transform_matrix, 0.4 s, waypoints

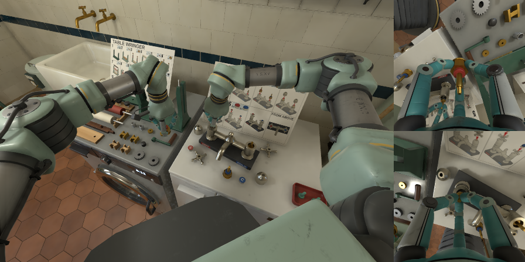R 530 -280 988, 24 -5 -97, -84 -51 -18, 4, tips 0 -10 145, 9 4 146, -8 4 146. L 544 -81 1005, 0 0 -100, 70 71 0, 24, tips 0 20 147, 18 -10 146, -18 -10 147. Base. Head -22 49. Camera 100 -32 1485, 61 -25 -75, -38 -93 0
right matrix: 0.487 -0.840 0.240 0.530 -0.858 -0.511 -0.045 -0.280 0.161 -0.184 -0.970 0.988; gripper: 0.004; thumb: 0.000 -0.010 0.145; index: 0.009 0.004 0.146; middle: -0.008 0.004 0.146
left matrix: -0.715 0.699 0.002 0.544 0.699 0.715 0.003 -0.081 0.000 0.003 -1.000 1.005; gripper: 0.024; thumb: 0.000 0.020 0.147; index: 0.018 -0.010 0.146; middle: -0.018 -0.010 0.147
base: 0.000 0.000 0.000
head: -0.387 0.850

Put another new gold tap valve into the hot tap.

right matrix: 0.487 -0.840 0.240 0.530 -0.858 -0.511 -0.045 -0.281 0.161 -0.184 -0.970 0.987; gripper: 0.000; thumb: 0.000 0.000 0.140; index: -0.007 -0.004 0.136; middle: 0.006 -0.002 0.137
left matrix: -0.722 0.692 0.005 0.544 0.692 0.722 0.001 -0.081 -0.003 0.004 -1.000 1.005; gripper: 0.010; thumb: -0.001 0.004 0.139; index: 0.001 0.001 0.136; middle: 0.001 0.003 0.135
head: -0.386 0.849
